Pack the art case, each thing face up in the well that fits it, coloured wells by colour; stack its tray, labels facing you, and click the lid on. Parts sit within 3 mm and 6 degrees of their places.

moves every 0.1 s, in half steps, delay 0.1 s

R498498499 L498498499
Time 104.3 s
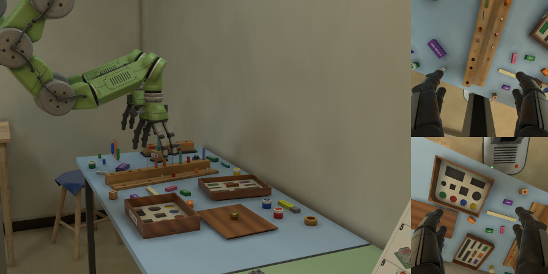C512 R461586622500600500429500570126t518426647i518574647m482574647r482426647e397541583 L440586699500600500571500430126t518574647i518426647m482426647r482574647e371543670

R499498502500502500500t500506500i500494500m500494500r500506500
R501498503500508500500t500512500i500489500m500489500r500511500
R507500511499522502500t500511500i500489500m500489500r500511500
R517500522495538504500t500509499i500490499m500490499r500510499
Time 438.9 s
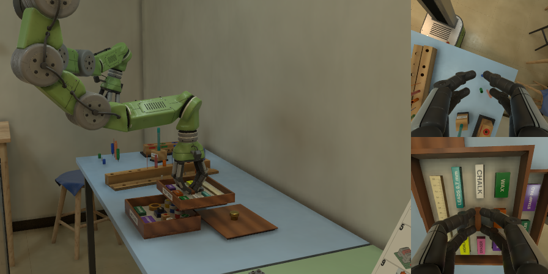C512 R482613604504600500408504461005t518487646i518508646m482508646r482486646e420547559 L397579751473595484434494575011t518513647i518486647m482474647r482528647e387524688

R410498478503502496500
R422498480503500496500
R440498485
R461502490
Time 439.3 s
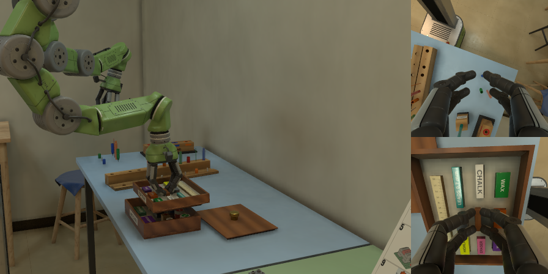C512 R468613601507600501408507461005t518487646i518508646m482508646r482486646e406547548 L396579751473595484434494575011t518513647i518486647m482474647r482528647e387524688

R483504495500500500500t500526485m500464475r500541472
R492504497
hold
hold
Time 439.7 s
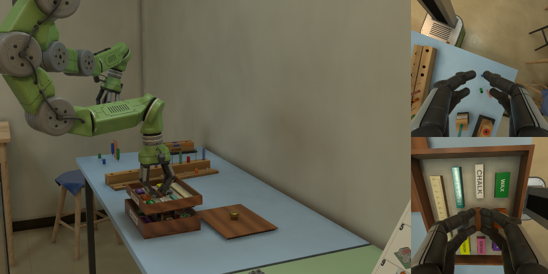C512 R466615600507600501408507461005t518487645i518508646m482508646r482487646e405547547 L397579751473595484434494575011t518513647i518486647m482474647r482528647e387524688

hold
R499502496
R499508494
R499512494
R499510494
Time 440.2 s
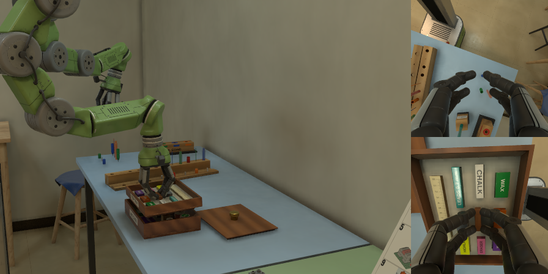C512 R465617600507600501408506461005t518487645i518508646m482508646r482487646e405547547 L397579751473595484434494575011t518513647i518486647m482474647r482528647e387524688

R499510496
R500510498
R498506502
R497500504
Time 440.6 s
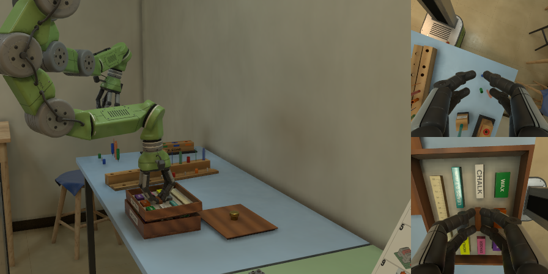C512 R465619600507600501408506461005t518487645i518508646m482508646r482487646e405548547 L397579751473595484434494575011t518513647i518486647m482474647r482528647e387524688

R495496505
R495496505
R495500503502500500500
R496502501504500501500
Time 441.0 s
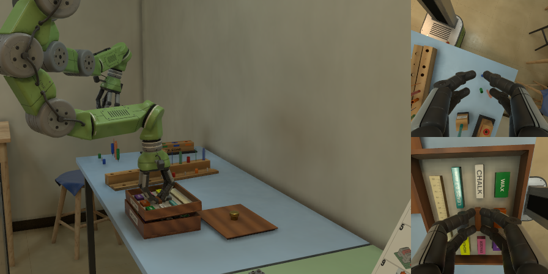C512 R465620601507600501408507461005t518487645i518508646m482508646r482487646e405548547 L397579751473595484434494575011t518513647i518486647m482474647r482528647e387524688

R494500499
R490498496
R488498496
R490498496
